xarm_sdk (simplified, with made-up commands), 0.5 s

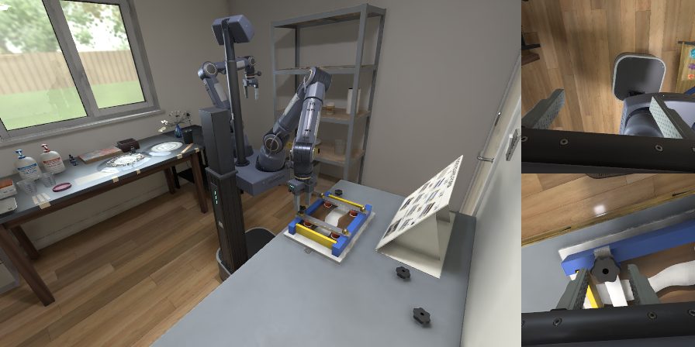R -91 -513 115, 0 0 -100, 100 -4 0, 50. L 310 319 415, 0 0 -100, 0 -100 0, 110. Base. Camera -689 -1040 653, 54 71 -44, 78 -63 -6
right.set_servo_cartesian([-90.7, -513.1, 115.0, 179.9, -0.1, 87.9])
right.set_gripper_position(384)
left.set_servo_cartesian([309.8, 318.6, 414.5, -180.0, 0.1, 0.0])
left.set_gripper_position(850)
base.move(0.0, 0.0, 0.0)

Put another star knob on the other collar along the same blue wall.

right.set_servo_cartesian([-22.8, -536.3, 130.5, 180.0, -0.1, 99.6])
left.set_servo_cartesian([309.9, 318.8, 414.5, -180.1, 0.1, 0.0])
base.move(-0.1, -0.1, 0.0)
